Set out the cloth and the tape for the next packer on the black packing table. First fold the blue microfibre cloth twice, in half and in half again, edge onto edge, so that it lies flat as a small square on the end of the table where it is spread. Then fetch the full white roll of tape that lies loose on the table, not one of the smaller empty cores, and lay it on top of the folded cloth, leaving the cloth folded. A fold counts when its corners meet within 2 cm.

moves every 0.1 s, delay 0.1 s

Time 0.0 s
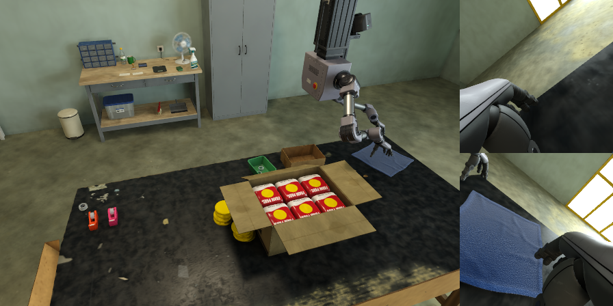C535 R758793666500600500596500529096t515488623i526605624m505606625r484606622l460602603e672718613 L810824777500600500404500471096t515512623i526395624m505394625r484394622l460398603e712741786

hold
R501499504500498500500t500503501i500497501m500496500r500496500l501497501 L504497503501500498500t500497501i500503501m500504500r500504500l501503501
R503498510501496500500t500507501i499493501m500493500r501493500l501495503 L509493507502500494500t500493501i499507501m500507500r501507500l501505503
R507497519501493499500t500510501i499490501m500490500r501490500l502493503 L517487513504500490500t500490501i499510501m500510500r501510500l502507503
R509496525501490499500t500511500i499490500m500489500r501490500l501494503 L522482517507501486500t500489500i499510500m500511500r501510500l501506503
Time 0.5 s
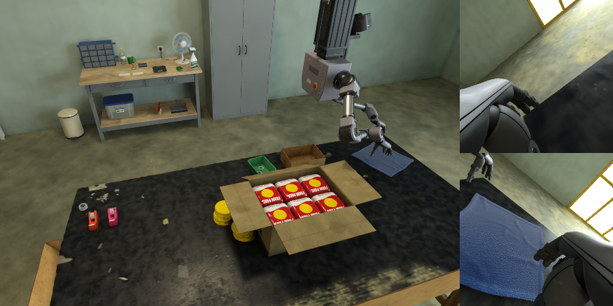C535 R760792669500600501594499535089t515495624i525598626m505599625r485599622l461597606e671724617 L813821780508600503405508471089t515505624i525402626m505401625r485401622l461403606e712742787

R511495531502488499500t500510500i499490500m500489500r501489500l501495502 L526477520508501484500t500490500i499510500m500511500r501511500l501505502
R511494531502487500500t500511500i499490500m500489500r501489500l501494502 L526476519508502483500t500489500i499510500m500511500r501511500l501506502
R511494531502488500500t500511500i499489500m500489500r501489500l502492502 L524475518509503484500t500489500i499511500m500511500r501511500l502508502
R511494531502488499500t500511500i499490500m500489500r501490500l502491502 L523474517509504484500t500489500i499510500m500510500r501510500l502509502
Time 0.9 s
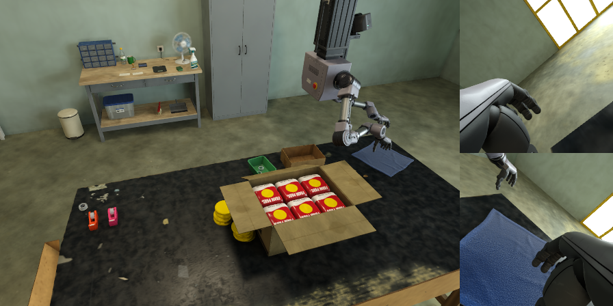C535 R764790682501600504586498550062t515508624i524585626m505585625r486585622l463589609e671739630 L825811789531594514409534476062t515492624i524415626m505415625r486415622l463411609e712741788

R510494531502487499500t500512500i500496500m500497500r500495500l502492501 L520475515509505484500t500488500i500504500m500503500r500505500l502508501
R510495531502487499500t500499500m500499500r500499500l500498500 L519474514509506484500t500501500m500501500r500501500l500502500
R511495531502488499500t500499500i500498500m500498500r500499500l501497500 L517475511509508486500t500501500i500502500m500502500r500502500l501503500
R511495531502488500500t500506499i500494499l501497500 L516475509510509487500t500493499i500506499l501503500
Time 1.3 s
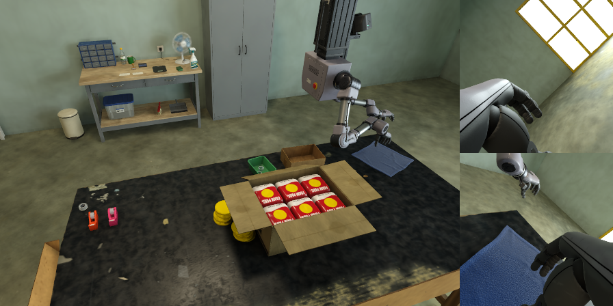C535 R768788696502600506576495565052t515514624i523580626m505581625r486580622l465582609e676752645 L834799795552583522417555490052t515486624i523420626m505419625r486420622l465418609e713741790

R511494531502487500500t501523496i499488498m500494499r500498500 L515476507510510487500t501477496i499513498m500506499
R511494530502487499500t500501500i500499500m500499500 L513477504509511488500t500498500i500501500m500501500
R511494531502488499500t500493501i500504501 L511479502509512490500t500508501i500496501
R510495531502488500500 L508482501510513492500
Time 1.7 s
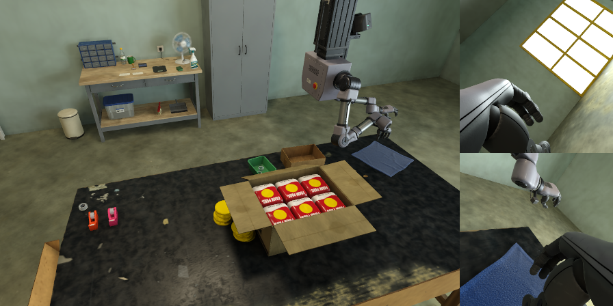C535 R773785709501600509562492578040t515521624i523575625m505577625r486579622l465579610e684759662 L840789797569569523428568511040t515479624i523425625m505422625r486422622l465421610e714740792

R511494531502488499500m500501500 L507484499510515493500e503497502
R511495530502488499500 L505487497509515496500t500502500e503498500
R511495530502488500500 L503489495508516498500e503497502
R511494530502488500500 L501491495509516499500e503496505
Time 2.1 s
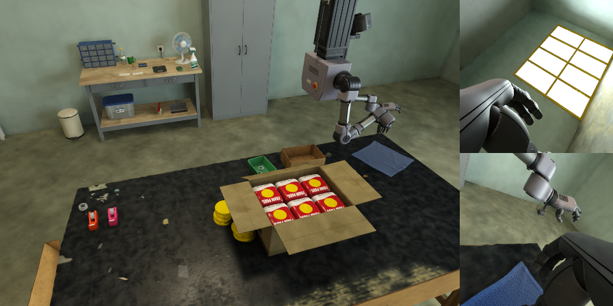C535 R778783722500599512547489587047t515516624i523578626m505578625r486579622l465579610e694763678 L843783795578561515438570536048t515485624i523422626m505422625r486422622l465421610e715739793

R511494530502488499500 L498495495509516501500
R510495530501488499500 L496498494508516503500
R509496527501489499500 L494500495507516504500
R508496522501492500500 L493500496507516505500
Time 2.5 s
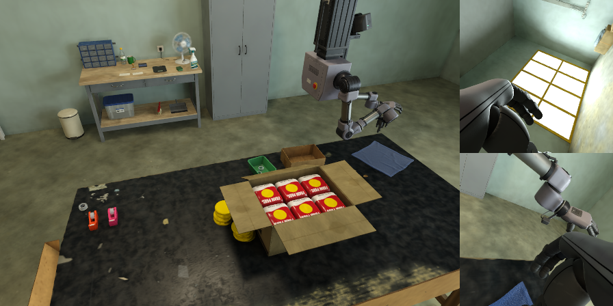C535 R782781735499599514531487594047t515515624i523578626m505578625r486579622l465579610e702762692 L841782793578562504447562558048t515485624i523422626m505422625r486422622l465421610e717738795

R504498512501495500500 L491502496506516507500
R502499504 L489503497506516508500
L487505498506515509500
L485505499506515510500
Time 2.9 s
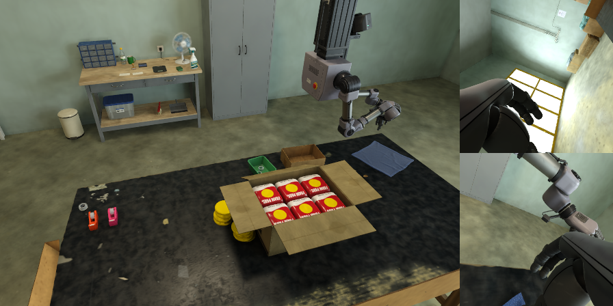C535 R783780738498599515527486595047t515515624i523578626m505578625r486579622l465579610e705761695 L837783791570571493456551574048t515485624i523422626m505422625r486422622l465421610e719735798

R500500500 L483504501506515511500
L482503503505514511500
L481502503505514511500
L479502504505514512500
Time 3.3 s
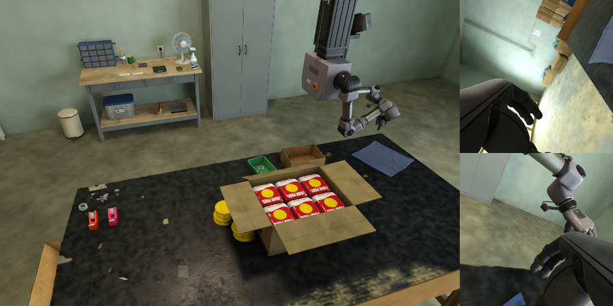C535 R783780738498599515527486595047t515515624i523578626m505578625r486579622l465579610e705761695 L829785791556581486467538586048t515485624i523422626m505422625r486422622l465421610e721733801

L477502505504513513500
L477500507504513513500
L475499509504513514500
L474497510504513514500
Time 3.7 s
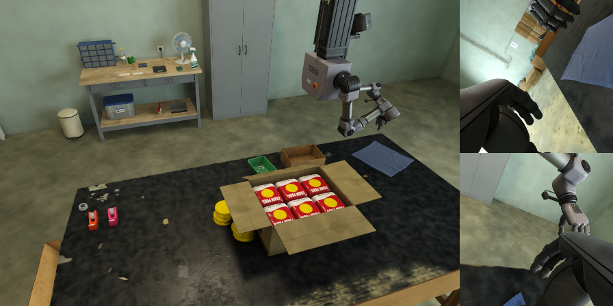C535 R783780738498599515527486595047t515515624i523578626m505578625r486579622l465579610e705761695 L818786794537591483478527594048t515485624i523422626m505422625r486422622l465421610e723730803

L473496510504512514500
L472494512504512514500
L472492513503512514500
L472490514503512514500
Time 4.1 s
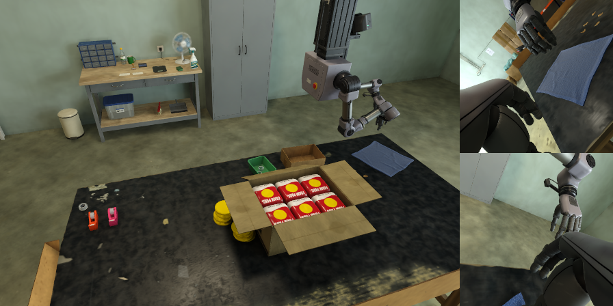C535 R783780738498599515527486595047t515515624i523578626m505578625r486579622l465579610e705761695 L805784799515597483490518598048t515485624i523422626m505422625r486422622l465421610e725727806

L475490513502510513500
L480491510502508511500
L488495506501505507500
hold
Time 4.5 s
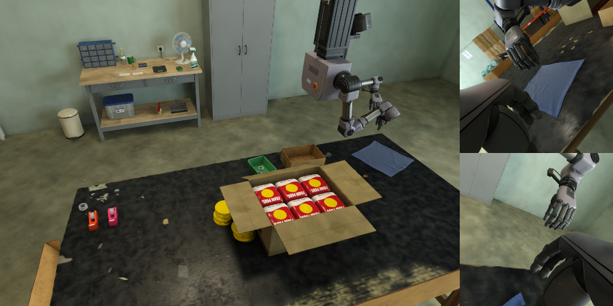C535 R783780738498599515527486595047t515515624i523578626m505578625r486579622l465579610e705761695 L796780804499599485499515599048t515485624i523422626m505422625r486422622l465421610e726724808

hold
hold
B500500499
B502500493
B506500482
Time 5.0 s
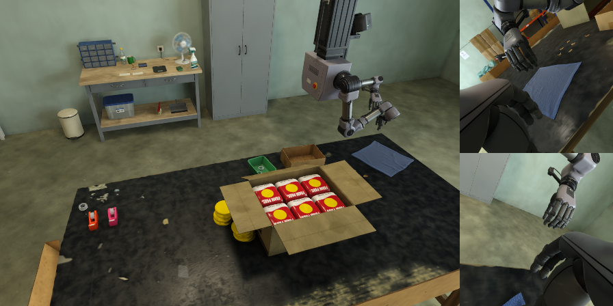C535 R783780737498599515527486595047t515515624i523578626m505578625r486579622l465579610e705761695 L796780803498599485500515599048t515485624i523422626m505422625r486422622l465421610e727723808

B511500470
B515500458
B519499447
B522499438
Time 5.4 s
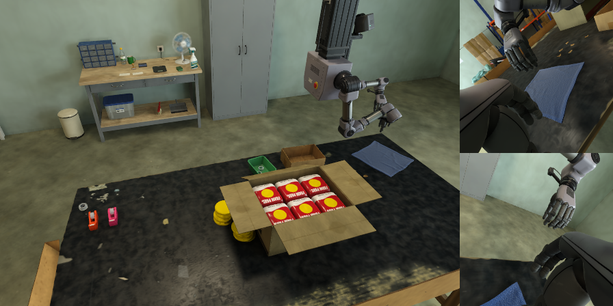C535 R787780727500599515536486592047t515515624i523578626m505578625r486579622l465579610e705761692 L806780791497599485510515598048t515485624i523422626m505422625r486422622l465421610e741723801

B524499432
B526499426
B528498421
B528498419
